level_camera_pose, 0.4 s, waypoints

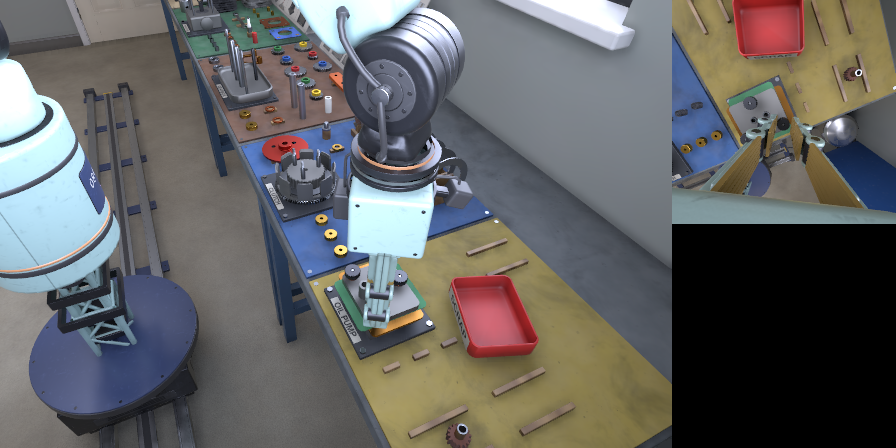R 58 498 359, 0 100 0, -14 0 -99, 28. Camera 584, 0 69 72, 100 0 0
R515624340500600500486500401028

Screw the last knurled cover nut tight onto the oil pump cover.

R515624340500600500432500427020
